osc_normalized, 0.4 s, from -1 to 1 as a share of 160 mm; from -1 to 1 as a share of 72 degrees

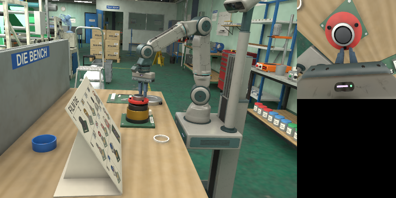R 406 120 134, -1 0 -100, 86 -52 -1, 16. Base. Camera 499 1352 471, -10 -96 -28, -99 8 6

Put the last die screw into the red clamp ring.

[-0.036, 0.030, 0.000, 0.000, 0.000, 0.000, 0.77, -0.001, 0.000, 0.001]
